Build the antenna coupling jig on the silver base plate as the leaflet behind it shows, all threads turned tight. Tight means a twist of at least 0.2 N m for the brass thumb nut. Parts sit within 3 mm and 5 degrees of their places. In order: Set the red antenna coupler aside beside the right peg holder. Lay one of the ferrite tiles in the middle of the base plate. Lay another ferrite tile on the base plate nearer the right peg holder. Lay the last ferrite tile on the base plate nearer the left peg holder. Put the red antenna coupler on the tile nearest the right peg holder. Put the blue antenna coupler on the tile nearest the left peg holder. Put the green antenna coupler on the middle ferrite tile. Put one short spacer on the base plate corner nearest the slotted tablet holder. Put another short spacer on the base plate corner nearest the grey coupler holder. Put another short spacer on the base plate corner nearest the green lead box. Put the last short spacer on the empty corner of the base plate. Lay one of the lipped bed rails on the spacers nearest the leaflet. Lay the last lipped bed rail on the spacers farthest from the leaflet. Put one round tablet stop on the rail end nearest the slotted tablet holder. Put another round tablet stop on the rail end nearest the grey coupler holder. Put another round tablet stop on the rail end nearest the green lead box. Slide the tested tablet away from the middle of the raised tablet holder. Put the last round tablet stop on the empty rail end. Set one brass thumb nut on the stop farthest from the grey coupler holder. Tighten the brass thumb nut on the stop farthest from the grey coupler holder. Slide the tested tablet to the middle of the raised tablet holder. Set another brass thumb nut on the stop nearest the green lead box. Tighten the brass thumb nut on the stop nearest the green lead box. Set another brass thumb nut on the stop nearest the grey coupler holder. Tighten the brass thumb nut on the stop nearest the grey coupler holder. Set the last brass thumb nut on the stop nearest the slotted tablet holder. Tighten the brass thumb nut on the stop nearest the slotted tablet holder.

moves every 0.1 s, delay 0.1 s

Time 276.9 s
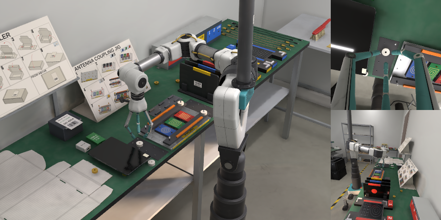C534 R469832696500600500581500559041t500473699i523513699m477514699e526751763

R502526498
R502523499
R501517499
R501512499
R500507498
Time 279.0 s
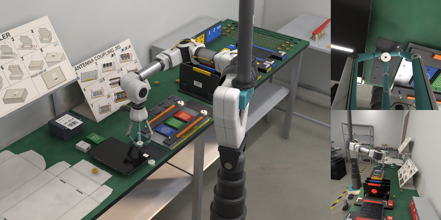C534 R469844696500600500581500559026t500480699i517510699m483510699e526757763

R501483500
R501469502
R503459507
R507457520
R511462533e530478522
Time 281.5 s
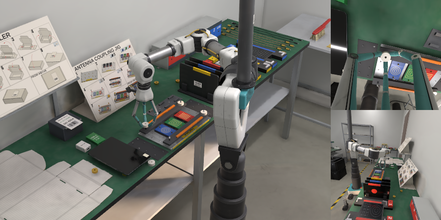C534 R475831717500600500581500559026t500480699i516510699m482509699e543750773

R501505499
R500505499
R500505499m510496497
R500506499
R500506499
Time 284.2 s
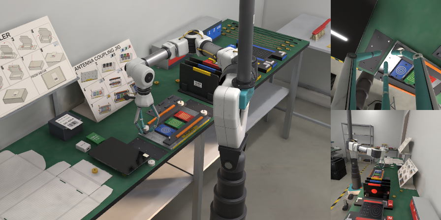C534 R476829698500600500549500587036t500476700i521513700m479512700e531749767

R502497427500443500500
R503498426500443500500
R503499426500443500500
R503500428500445500500
R502501432500448500500
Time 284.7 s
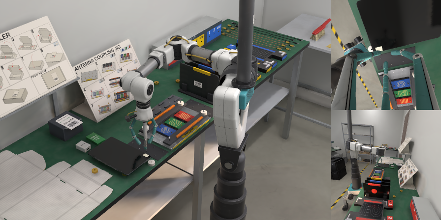C534 R476828672500600501479499598036t500475700i521512700m479512700e514749754

R502502441499455500500
R502502451499462500500
R502503464499471500500
R502503473500479500500
R501504482500486500500
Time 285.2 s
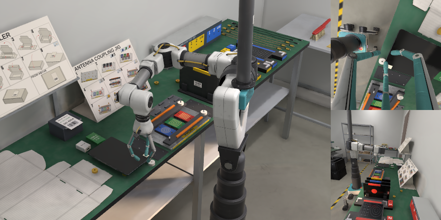C534 R476829650500600500429500570036t500475700i521512700m479512700e500750736

R501504487500491500500
hold
R501503496
hold
hold
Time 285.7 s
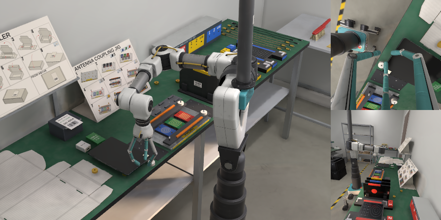C534 R476831647500600500422500562036t500475700i521512700m479512700e498751732

hold
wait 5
R500505499
R500511500500499500500
R500517500
R500517500
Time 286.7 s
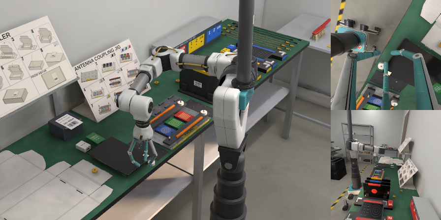C534 R476834647500600500422500562036t500475700i521512700m479512700e498752732

R500515499
R500511499
R497507501
R494503504
R492500506
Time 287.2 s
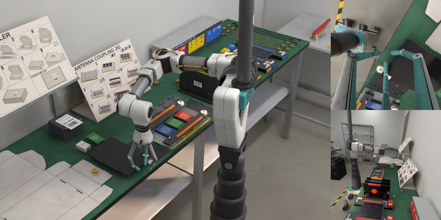C534 R476839647500600500421500562036t500475700i521512700m479512700e498755732

R491499507m500501500
R489499507m500503500
R489499508i500503501
R489499508i500504501m500504500
R489499508m499505500
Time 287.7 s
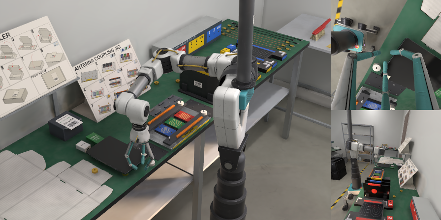C534 R472839650500600500421500562034t500475700i521510700m479510699e500755734

R489499508i500505500m499505500
R489499507m499505500
R490499507
R490499507
R490499507i501503500
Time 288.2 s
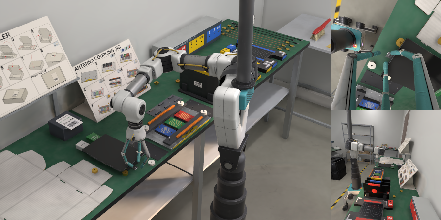C534 R468839654500600500421500562036t500475700i521512699m479513699e500755735

R489499507
R489499507m500503501
R489499507i501505501
R491499507
Ri501510502m500510502
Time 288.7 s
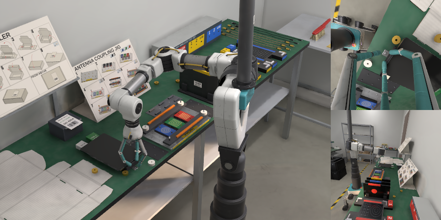C534 R465839655501600499421501561032t500475700i520506698m478506699e501755736

R494500504i502512502
Ri502514502m499513502
Ri502515502m499515502
Ri502516502m499516501
R498500501i503518502m499517501
R504500496i503519502m499518501
R507499494i503520503m499519502
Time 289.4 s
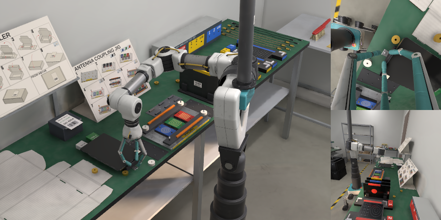C534 R465839655501600499421501561033t500475700i520507699m479507699e501755736

R505498496i503518502m499518502
R501497499
R498498502
R494498504i503509501m499509501
R492499506i502505501m499506501
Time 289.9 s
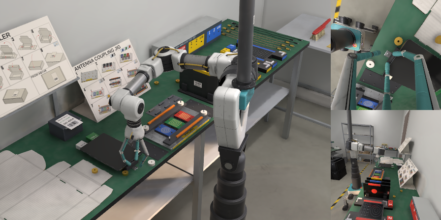C534 R467838655500600500421500562045t500475700i522523700m479523700e501754736

R492499506i500502500m501504500
R491500506i499501500m501503500
R492500506i499500500m501502500
R494500504i499498500m501501500
Ri500497500m500500499
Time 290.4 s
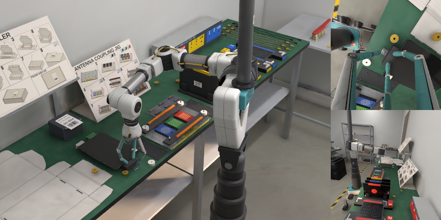C534 R464838657500600500421500562041t500475700i521520700m480520700e501754737

Ri500496499m500499499
Ri500495499m499498499
Ri500495499m499497500
Ri500497500m499495500
Rm499495500
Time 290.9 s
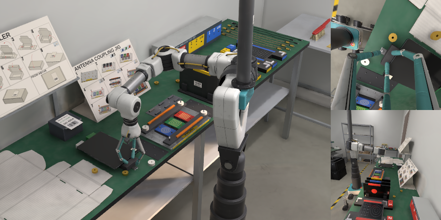C534 R463838657500600500421500562038t500475700i522513699m479516699e501754737

R501498498
R503496497
R504491496t500498500i502501500m498501500
R506484497
R508478499e501486505
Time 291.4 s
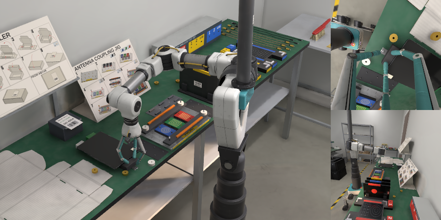C534 R464837657500600500421500562038t500474700i522513700m477513699e501754737

R520476504500499500500
R533478509500497500500
R541485512500495500500
R541493512500495500500
R534499510500496499500
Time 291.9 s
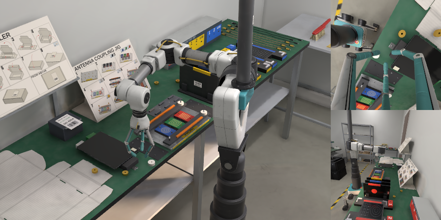C534 R476829660499600500419500558041t500473700i523514700m476514699e505748744

R526501507500497499500
R517502504
R512503502
R507504501
R504504500
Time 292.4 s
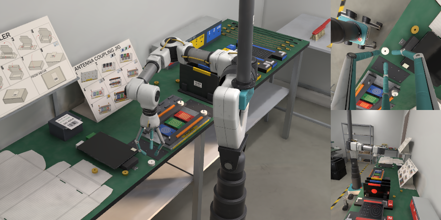C534 R483830662500600499417500556041t500473700i523514700m476514699e508749747

hold
hold
hold
hold
R500506498501499500500
R500514498
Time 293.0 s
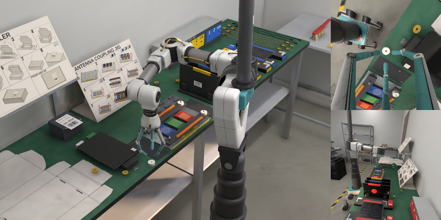C534 R484831663500600499417500556041t500473700i523514700m476514699e508749747

R500522498
R500526499
R500525499
R501523499
R501518499
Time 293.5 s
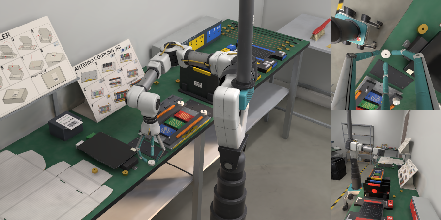C534 R484840662500600500417500556041t500473700i523514700m476514699e508754746

R501513499
hold
R500503499
hold
Rt500504500i497498500m502499500
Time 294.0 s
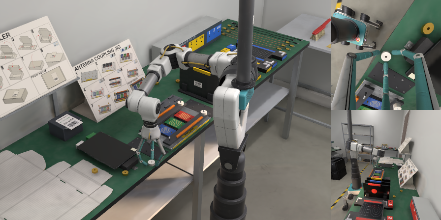C534 R484844662500600500417500556041t500473700i523514700m476514699e508757746

Rt500506500i496497500m504498500
Rt500506500i496497500
Rt500506500i496497500m504498500
Rt500506500i495498500m504498501
Rt500502500i499500500
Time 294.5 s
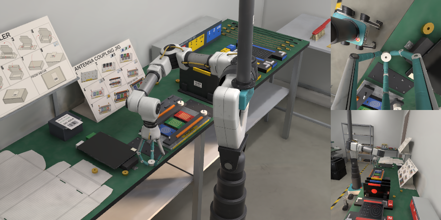C534 R484844662500600500417500556028t500481700i518511700m481511700e508757746

Rt500504499i496498499m503498499
Rt500508497i491494496m508495496
Ri491494497
Rt500505498i494495498m506496498
hold
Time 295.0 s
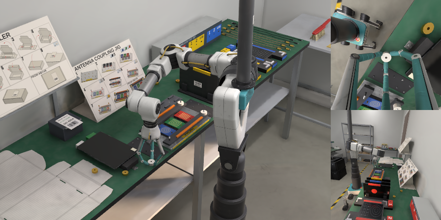C534 R484844662500600500417500556026t500483699i517511699m482511699e508757746

Ri494495498
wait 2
R501493498t500506499i493495498m507496498
R501485499
R502473500
R504464505t500506498i492495498
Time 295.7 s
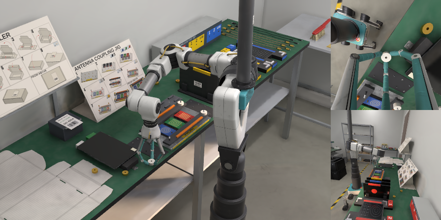C534 R484843662500600500417500556026t500482700i518510699m482511699e508756746

R511458515
R518457528m508495498
R528466542t500506498i492494497
R533478551
R534490553t500507498m508495497e557489547
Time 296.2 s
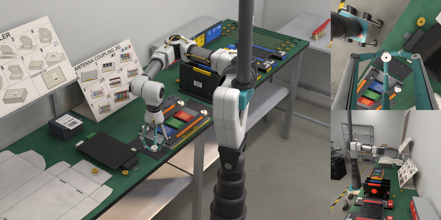C534 R489828670500600500417500556026t500483699i518510700m482511699e515747755

R532496549i491495497
R526500539m509495497
R521502530
R515503521
R511503515
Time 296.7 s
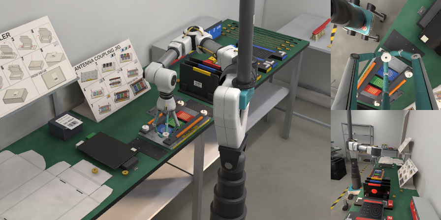C534 R501826689500600500417500556026t500483699i517510700m482511699e536745770

R507503510
R504504506
R502504503
R501503500
hold
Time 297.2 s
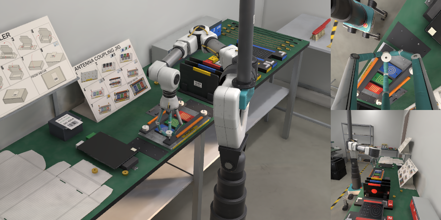C534 R504828694500600500417500555026t500483699i517510700m482511699e542745773

hold
hold
R501500498
R501501497
R502503496i492493497
R502504496
